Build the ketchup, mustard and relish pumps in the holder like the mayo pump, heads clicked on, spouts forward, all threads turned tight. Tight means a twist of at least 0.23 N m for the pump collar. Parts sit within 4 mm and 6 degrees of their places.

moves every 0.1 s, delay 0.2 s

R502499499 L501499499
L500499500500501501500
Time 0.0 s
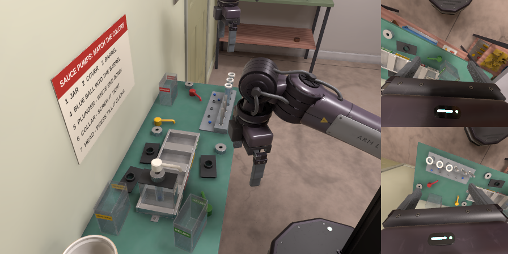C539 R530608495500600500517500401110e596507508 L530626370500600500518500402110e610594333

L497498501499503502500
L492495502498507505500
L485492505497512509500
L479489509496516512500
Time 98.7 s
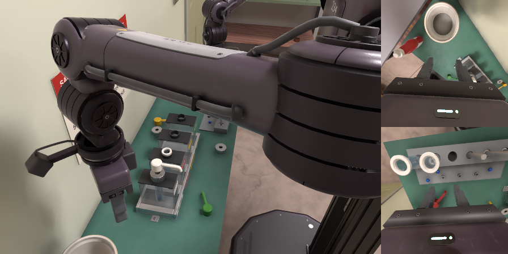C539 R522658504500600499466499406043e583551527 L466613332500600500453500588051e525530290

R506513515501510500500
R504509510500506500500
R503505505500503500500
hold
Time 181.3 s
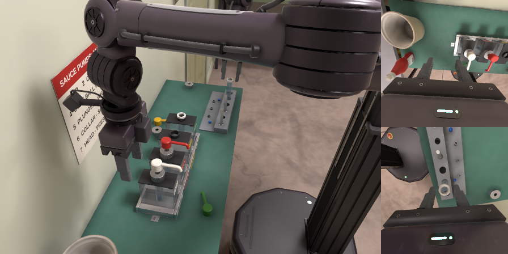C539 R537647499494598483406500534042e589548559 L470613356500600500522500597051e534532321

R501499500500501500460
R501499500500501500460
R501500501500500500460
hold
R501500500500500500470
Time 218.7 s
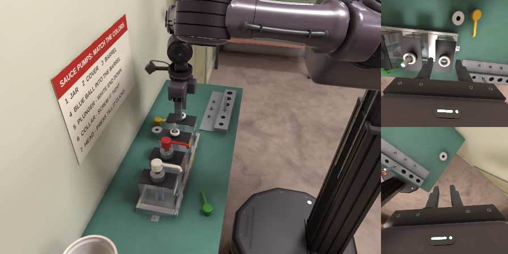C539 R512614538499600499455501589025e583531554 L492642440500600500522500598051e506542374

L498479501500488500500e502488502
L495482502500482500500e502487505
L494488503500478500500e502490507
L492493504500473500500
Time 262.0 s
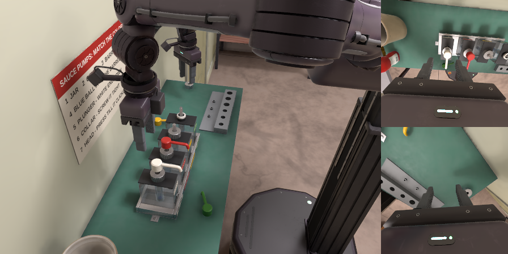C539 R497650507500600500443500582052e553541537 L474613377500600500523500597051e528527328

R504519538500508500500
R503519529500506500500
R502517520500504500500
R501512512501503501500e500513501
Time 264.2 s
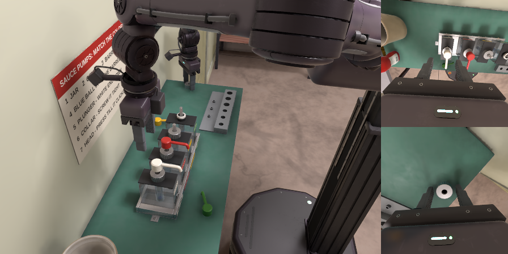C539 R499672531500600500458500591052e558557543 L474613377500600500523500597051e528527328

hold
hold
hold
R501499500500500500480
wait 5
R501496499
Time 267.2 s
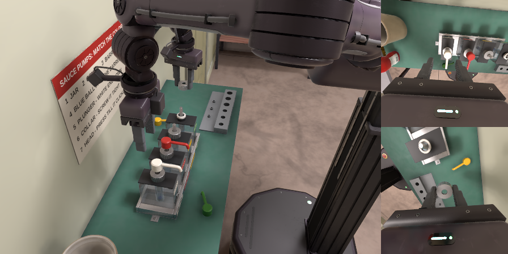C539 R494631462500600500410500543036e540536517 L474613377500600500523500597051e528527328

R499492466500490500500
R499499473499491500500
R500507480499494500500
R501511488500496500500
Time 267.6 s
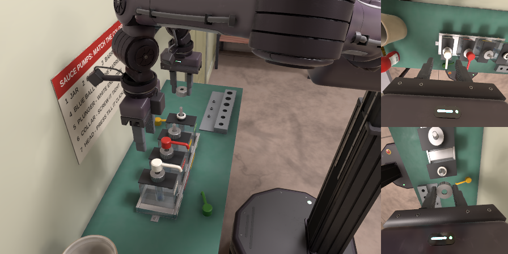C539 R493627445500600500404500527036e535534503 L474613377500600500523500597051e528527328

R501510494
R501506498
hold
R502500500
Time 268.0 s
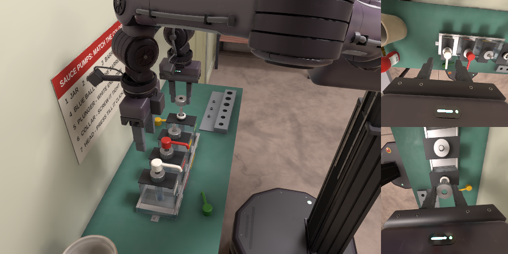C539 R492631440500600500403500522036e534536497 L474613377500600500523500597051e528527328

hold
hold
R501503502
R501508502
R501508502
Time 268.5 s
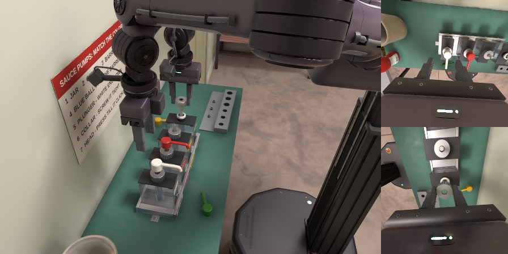C539 R492632440500600500403500522036e533537497 L474613377500600500523500597051e528527328

R500506501500499501500
R501507501
R502509501500500500500
R501512501
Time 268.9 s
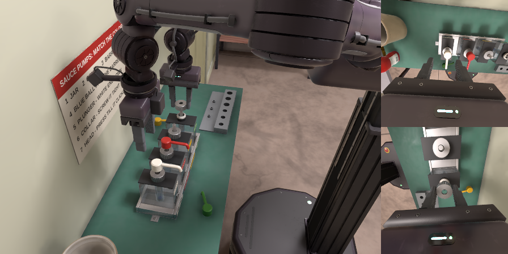C539 R492636440499600500402499521036e533539497 L474613377500600500523500597051e528527328

R501515501
R501513500
R502510500
R501507501
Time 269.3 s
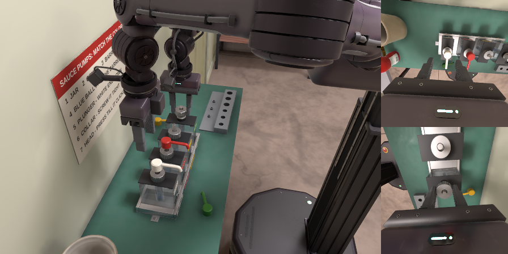C539 R492641440500600500402500522036e532542496 L474613377500600500523500597051e528527328

R501505501500502500500
R502502501500514500500
R502502501500528500500e499508501
R502502501500541500500
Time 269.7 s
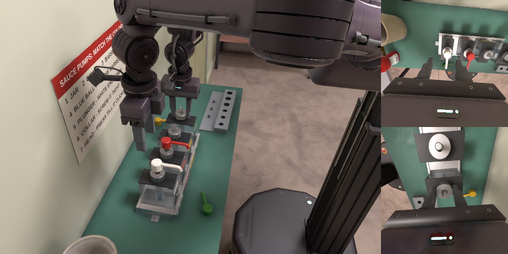C539 R492644440500600500403500526036e532544495 L475613377500600500523500597051e528527328

R502502501500550500500e500514501
R502502500500554500500e499508501
R502502500499555500500e500501499
R502502500499555500500
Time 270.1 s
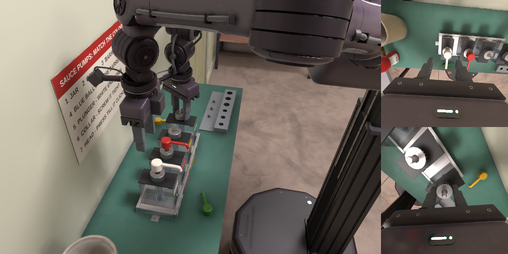C539 R492644440500600500438500579036e532548497 L474614377500600500523500597051e528527328

R502502500500555500500e499504499
R502502501500555500500e500499496
R502502501499555500500e500500499
R502502501499555500500e501502499
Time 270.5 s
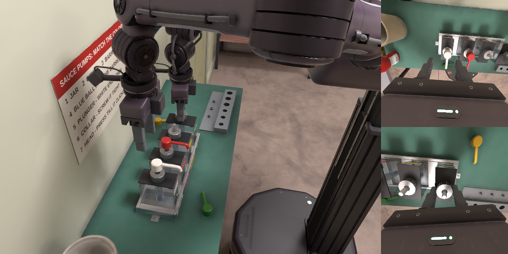C539 R492644440500600500516500599036e532548497 L474613377500600500523500597051e528527328

R502502501499555500500e500503498 Le498499504
R501502501500555500500e499504499
R501502501499556500500e500502499
R501502501499556500500e500504499 Le497501503
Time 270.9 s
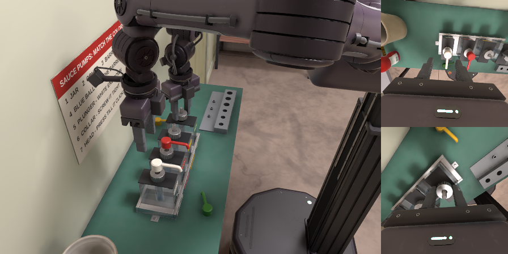C539 R492644440500600500589500546036e532548497 L474613377500600500523500597051e528526328

R501502501499555500500e500503500
R501502501499554500500e500499498
R502502501500554500500e499503499
R502502501500555500500e500503498
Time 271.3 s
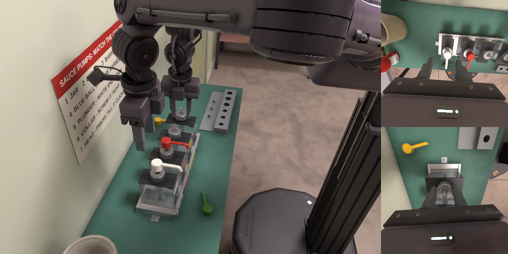C539 R492644440500600500597500474036e532548497 L474613377500600500523500597051e528526328

R501502501499555500500e501503499
R501502501500555500500e500503498 Le498502503
R501502501500553500500
R501502501499546500500
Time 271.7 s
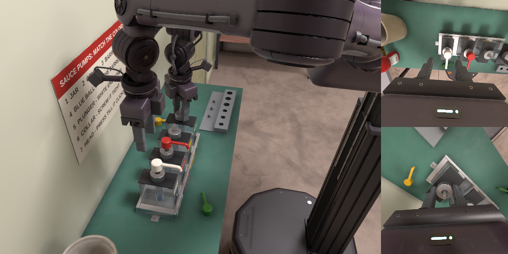C539 R492644440500600500547500412036e532548497 L475614377500600500523500597051e528527328

R502502501499535500500e500510502
R502502501500519500500
R502502501500506500500
hold
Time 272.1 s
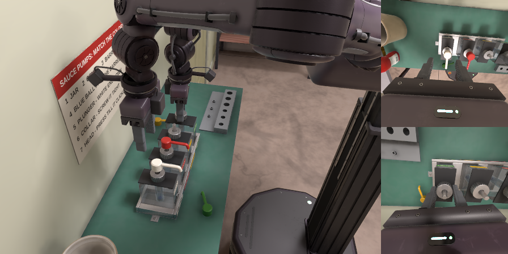C539 R492644440499600500487500401036e532551498 L474613377500600500523500597051e528526328

hold
R502502501500500500515
hold
hold
hold
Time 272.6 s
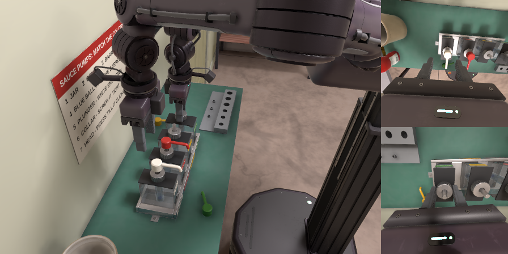C539 R492644440500600500484500401036e532552498 L474613377500600500523500597051e528526328

R501498501499497500500
R501498501499486500500
R501498501500473500500
R502499500500460500500
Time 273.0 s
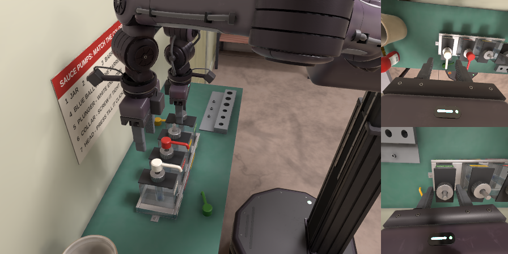C539 R492645440500600499488499401051e532552498 L474613377500600500523500597051e528526328

R502499500500451501500e500485494
R502499501500447501500
R501498501500447500500
R501498501500447500500e500484490
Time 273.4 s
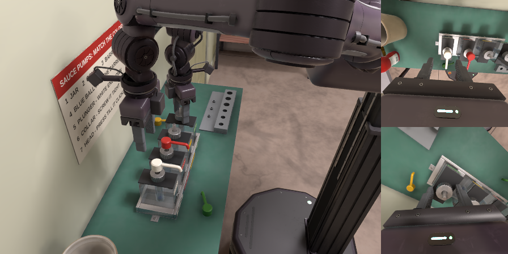C539 R492645440500600500559500419051e532546496 L474614377500600500523500597051e529527328

R501499501500447500500
R501499501500447501500
R502500501500447501500
R502499501500447500500e502485487
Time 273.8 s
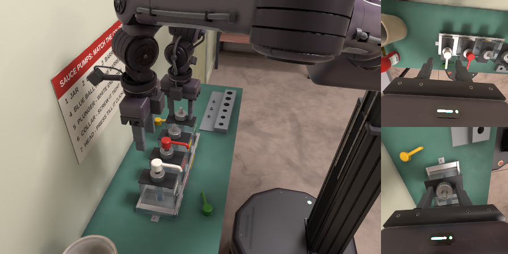C539 R492645440500600500597500477051e532540494 L474613377500600500523500597051e528526328

R501499501500447500500e501491489
R501499500500446501500e500498495
R501499501500447501500e500500497
R501498501500447500500e500500497
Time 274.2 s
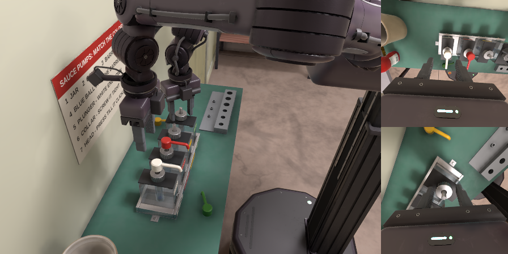C539 R492645440500600500578500563051e533534490 L474613377500600500523500597051e528526328

R502499501500447500500e499503498
R502499500500447500500e499503498
R501499501500447500500e500500497
R501499501500447501500e500499497
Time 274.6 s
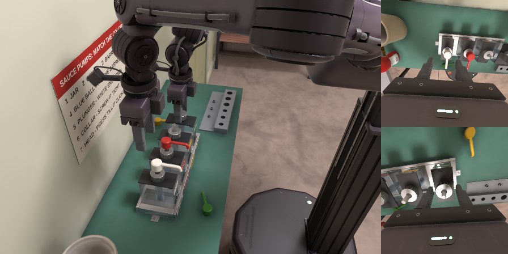C539 R492644440500600500518500598051e533534490 L474613377500600500523500597051e528526328

R502499501500447501500e500500499
R502499501500447500500e499503498
R501499501500446500500e500500498
R501499500500446500500e499503497
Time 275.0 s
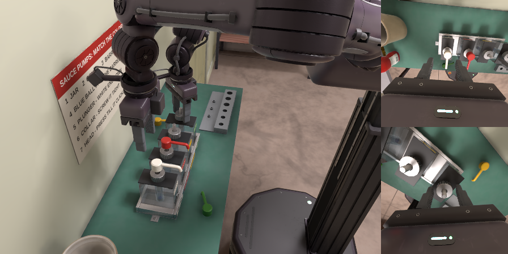C539 R492644440500600500433500575051e533533490 L474613377500600500523500597051e528526328

R501499500500447500500e499504499
R501499501500447500500e499503499
R502499501500447500500e500501500
R502499501500447500500e500499496
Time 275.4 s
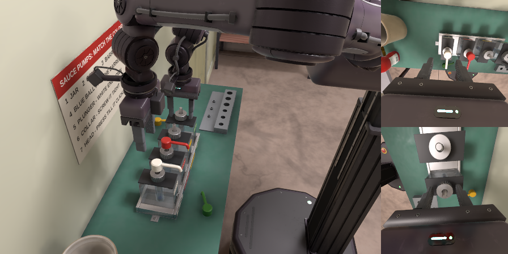C539 R492644440500600500401500513051e533533490 L474613377500600500523500597051e528526328

R501499501500448500500e500499496
R501499500500456500500
R501499500500466500500
R501499501500481500500
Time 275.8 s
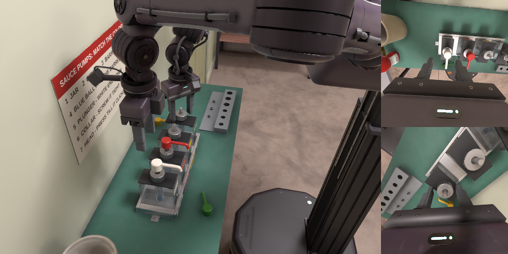C539 R492644440500600500421500439051e533533489 L474613377500600500523500597051e528526328

R501499502500494500500
R501499501
hold
hold
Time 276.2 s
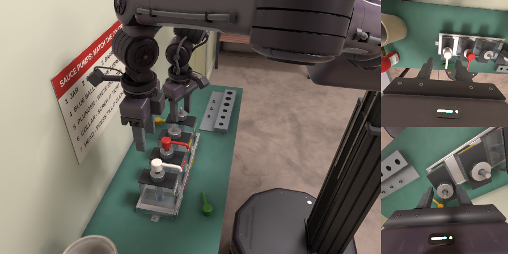C539 R492644440500600500438500422051e534530487 L474613377500600500523500597051e528526328

hold
R501499500500500500480
hold
hold
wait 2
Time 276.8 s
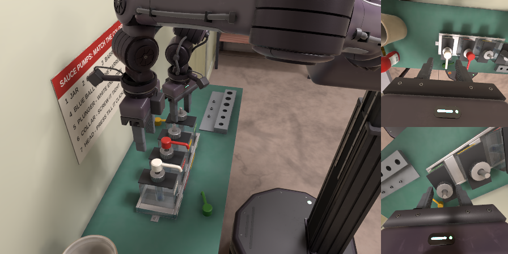C539 R492644440500600500438500422051e534530487 L474613377500600500523500597051e528526328

hold
hold
hold
R502499501499507501494
R502499501499520501500
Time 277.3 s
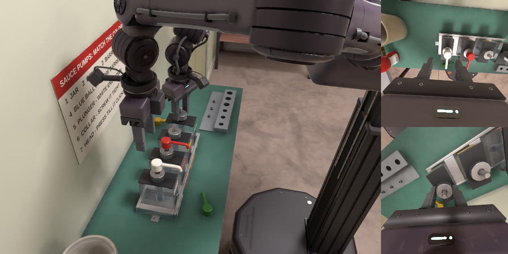C539 R492644440500600500438500422037e534530487 L474613377500600500523500597051e528526328

R501500501500533500500
R501500501500543500500
R501500501500549500500
R501500501500551500500
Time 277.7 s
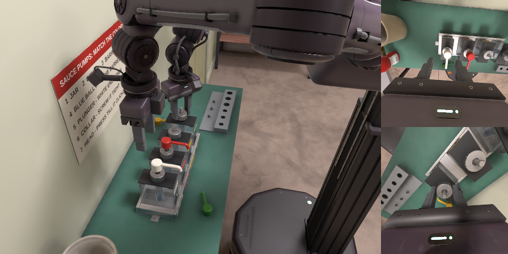C539 R492644440500600500409500458036e533534490 L474613377500600500523500597051e528526328

R501500501500552500500
R502499501500552500500
R502499501500551500500
R501500501500551501500
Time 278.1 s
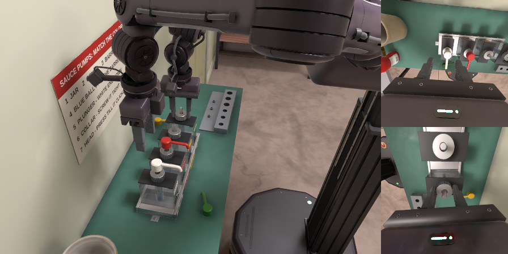C539 R492644440500600500403500525036e532540493 L474613377500600500523500597051e528526328

R501499501500552501500
R502500501500551500500e499509502
R502500501500551500500e500506498
R501500501500552500500e500500496
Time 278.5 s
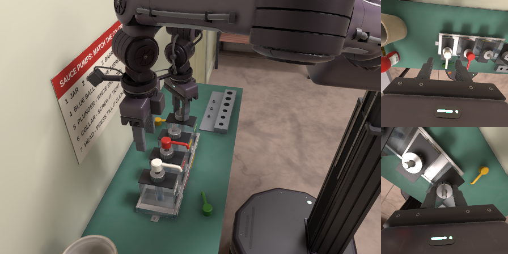C539 R492644440500600500458500591036e532547497 L474613377500600500523500597051e528526328

R502500501500552500500e500499497
R502499501500551500500e500503499
R502500501500551500500e499500498
R502500501500552500500e499501498
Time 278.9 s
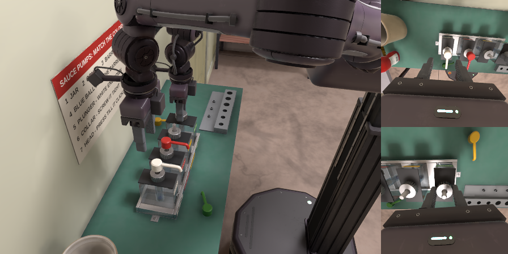C539 R492644440499600500525500597036e532547497 L474613377500600500523500597051e529527328

R502500500500552500500e499500497
R502500500500552499500e499502498
R502500500500551499500e499502498
R501500500500551500500e499504499
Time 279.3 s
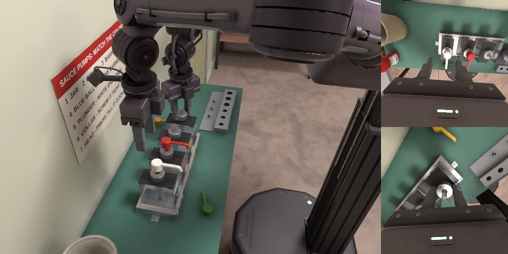C539 R492644440500600500591500542036e532547497 L474613377500600500523500597051e528526328

R501500501499552500500e500504498
R501500501499552500500e500501498 Le497501503
R501500501499551500500e500500499
R502500500500551499500e500503496
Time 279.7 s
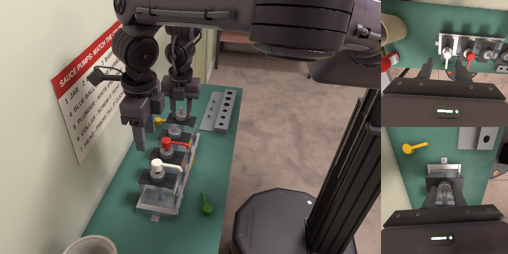C539 R492644440500600500597500475036e532548497 L474613377500600500523500597051e528525328

R501500500500552499500e499501497
R501500500499552500500e500502499
R501500501499547500500
R501500500499538500500
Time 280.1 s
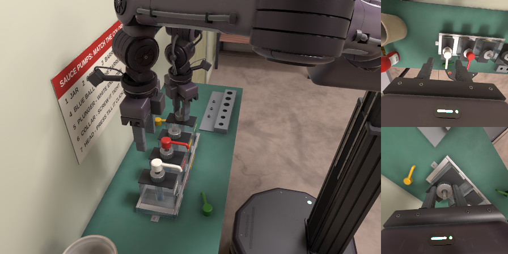C539 R492644440499600500542500409036e532548497 L474613377500600500523500597051e528527328

R501500500499526499500
R501500500499512500500
hold
hold
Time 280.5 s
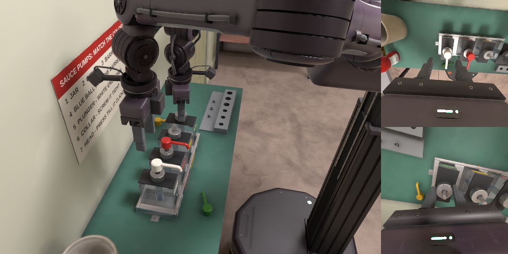C539 R492644440500600500503500400036e532551498 L474613377500600500523500597051e528527328

R501500500500499500515
hold
hold
hold
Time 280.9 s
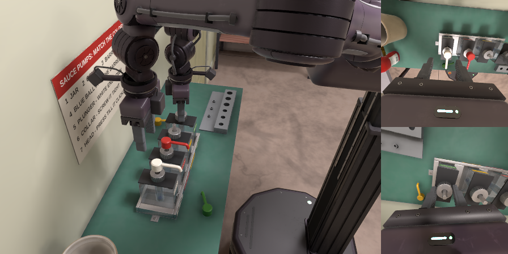C539 R492644440499600500502501400036e532551498 L474613377500600500523500597051e528527328

R502499501
hold
R501499501499498500500
R501499501500487500500e499494496
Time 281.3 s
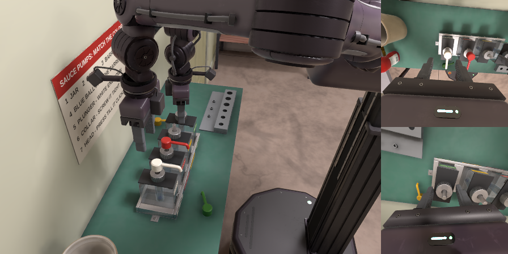C539 R492645440500600500503500400051e532552498 L474613377500600500523500597051e528527328

R501499501500474500500
R502499500500461500500
R502500501500453500500
R501499501500449500500e500485492
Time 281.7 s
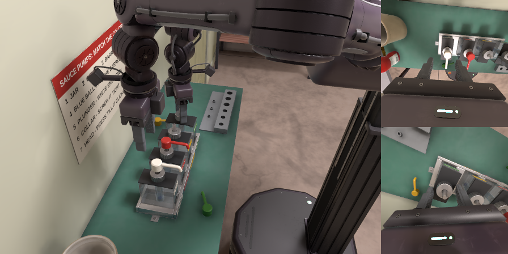C539 R492645440500600500530500405051e532549497 L474613377500600500523500597051e528526328

R501499501500448500500
R501499500500448501500
R502499501500449501500e501485490
R502499501500449500500
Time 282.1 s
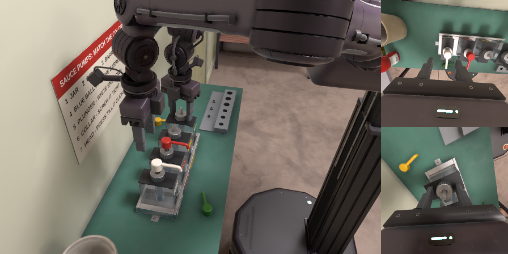C539 R492645440500600500593500462051e532542494 L474613377500600500523500597051e528527328

R501499501500449500500
R501499501500449500500
R501499501500448501500
R501499500500448501500e500497495
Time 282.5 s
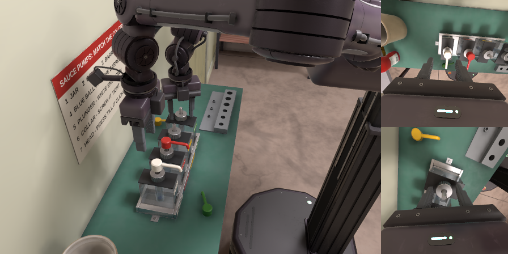C539 R492645440500600500596500529051e533537491 L474613377500600500523500597051e528527328

R502499501500449500500e499502498
R502500501500449500500e499503497
R501500501500448500500e500501498
R501499500500448500500e500501499
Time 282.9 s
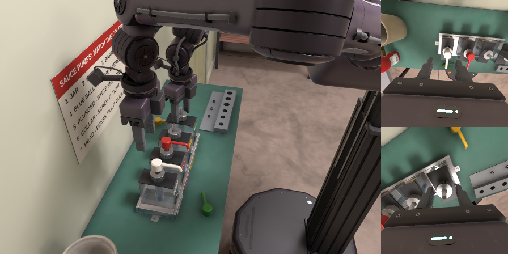C539 R492645440500600500538500593051e533534490 L474613377500600500523500597051e528526328

R501499500500449500500e500501499
R502499501500449500500e500501500
R501499501500448500500e499503498
R501499501500448500500e499503498
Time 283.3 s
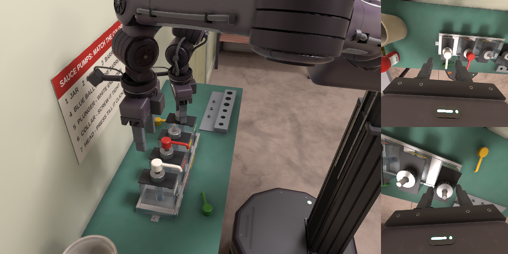C539 R492645440500600500461500592051e533533489 L474613377500600500523500597051e528526328

R502500501500449500500e500501498
R502500501499449501500e500500498
R501499500499449500500e499503498
R501499501500448500500e499504501
